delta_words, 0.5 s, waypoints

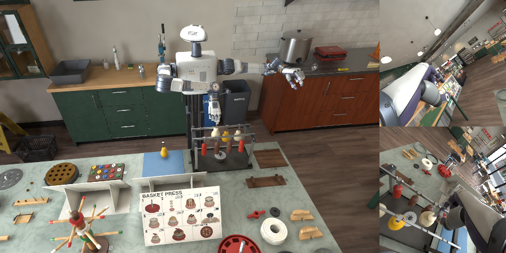R 152 915 1202, -1 100 0, 9 0 -100, 3, tips 15 33 124, 16 58 125, 7 45 62, -10 43 56, -22 42 51. L 607 654 1183, 32 64 -70, -27 77 58, 17, tips 15 -24 124, 15 -69 126, 7 -43 74, -10 -40 66, -22 -39 60. Base. Camera 1274, -2 62 78, 100 3 0

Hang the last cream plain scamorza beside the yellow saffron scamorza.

R left 2 down 52 away 19 tipaway 0 close 3t501515495i503486495m500500500r500500500l500500500 L away 1 close 1t500500500i501500500m500500500r500500500l501500499 B500500500
